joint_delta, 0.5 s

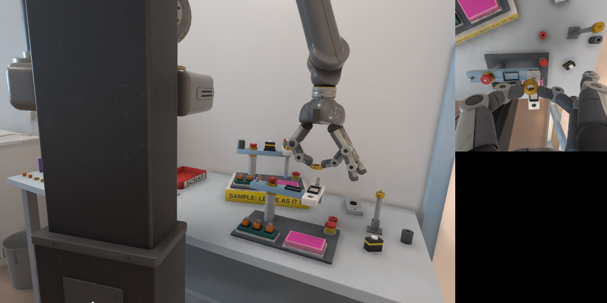R joints 47 33 -12 127 10 24 29, 272 -359 198, -1 -1 -100, -31 -95 2, 21, tips 0 -24 158, 30 106 172, 0 20 161, -30 96 176. Torso joints 914. Base. Camera -499 -290 385, 95 22 -21, 23 -97 4

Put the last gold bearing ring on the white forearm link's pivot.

R512521507491510480496485t500508496i500503497m500487494r500500500 B500500500
